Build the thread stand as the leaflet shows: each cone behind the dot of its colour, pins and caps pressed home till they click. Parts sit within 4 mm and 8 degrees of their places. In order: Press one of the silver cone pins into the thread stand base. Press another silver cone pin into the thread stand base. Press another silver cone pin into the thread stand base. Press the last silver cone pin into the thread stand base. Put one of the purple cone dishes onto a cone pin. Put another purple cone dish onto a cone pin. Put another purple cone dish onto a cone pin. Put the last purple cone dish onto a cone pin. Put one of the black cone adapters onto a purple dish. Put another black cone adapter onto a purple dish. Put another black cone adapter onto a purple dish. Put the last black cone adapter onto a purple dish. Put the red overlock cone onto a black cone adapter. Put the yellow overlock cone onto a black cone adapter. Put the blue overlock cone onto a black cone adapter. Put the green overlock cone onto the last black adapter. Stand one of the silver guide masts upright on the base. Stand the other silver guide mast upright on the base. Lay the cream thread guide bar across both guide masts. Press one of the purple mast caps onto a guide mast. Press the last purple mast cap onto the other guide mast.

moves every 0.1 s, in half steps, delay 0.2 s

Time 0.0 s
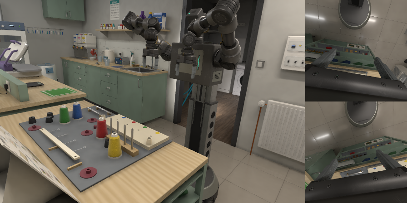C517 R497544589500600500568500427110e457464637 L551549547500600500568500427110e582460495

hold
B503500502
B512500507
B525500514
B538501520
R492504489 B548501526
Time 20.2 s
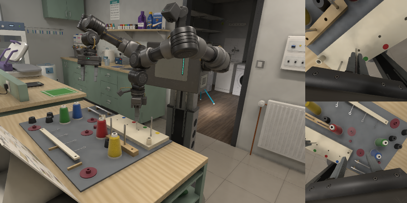C517 R417552503499598479400500505054e396478575 L484594477500600500506500600007e530498446

L507510511
L505514507
L502514504
L500508500
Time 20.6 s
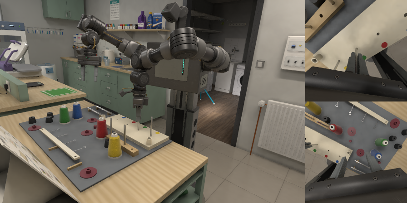C517 R418552503499598479400500505054e396478575 L486596479500600500506500600007e529499446

hold
hold
L500508500
L500516500
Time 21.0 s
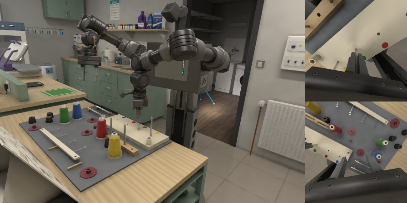C517 R418552503499598479400500505054e396478575 L486597479500600500506500600007e529500446

L500520500
L500518500
L500516500
hold
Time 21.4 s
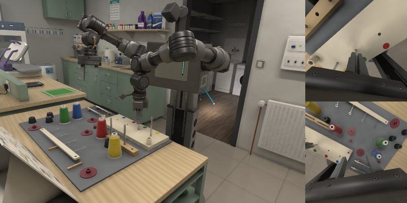C517 R418552504498598479400500505054e396478575 L486600479500600500506500600007e528502446

hold
L500502500
L500498500
L500496500
hold
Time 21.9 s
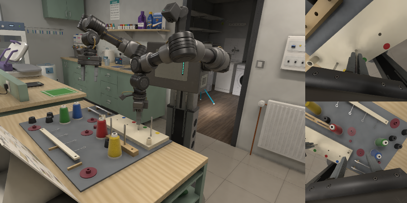C517 R417552503499598479400500505054e396478575 L486600479500600500506500600007e528502446

hold
L500496500500500500523
hold
hold
hold
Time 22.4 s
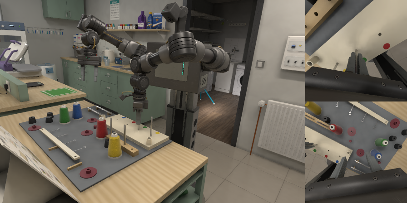C517 R417552503499598479400500505054e396478575 L486600479500600500506500600016e528502446

hold
hold
R502502497500500500480 L502496501
R519514479503496499500 L502468501
R536526456505492499500 L500438500
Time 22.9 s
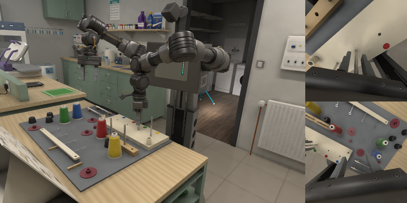C517 R418552503499598479400500505054e396478574 L486599479500600500506500600030e528502446

R555538437509486500500 L499412497
R564546424511484501500e533498383 L505404496
R569550420511482501500e541502376 L517414487499496502500
R567550419509482500500e548510380 L531432474501492503500
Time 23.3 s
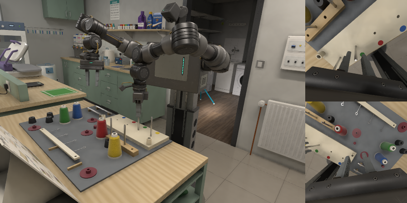C517 R427559492500599485400500497034e400478556 L486583479500600500506500600030e532490446

R567550419509482500500 L552444454500486504500
R566548420509484500500 L568450438500482507500
R567548419509484500500 L578454427500480507500e613468452
R566548420510482503500 L582460425500478507500e619474457
